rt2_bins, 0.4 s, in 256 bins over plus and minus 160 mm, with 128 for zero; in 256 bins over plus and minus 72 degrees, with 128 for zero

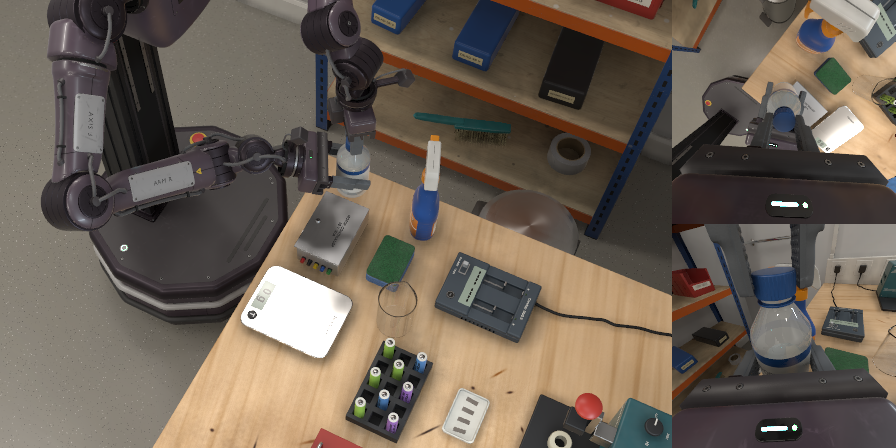R 516 -92 144, 86 44 -26, 46 -89 0, 58. L 499 -101 239, 0 0 -100, 61 -79 0, 30. Camera 894 -1031 1643, -21 46 -86, 90 44 1

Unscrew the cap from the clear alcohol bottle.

0 128 128 128 127 128 127 132 128 128 128 128 128 204 255
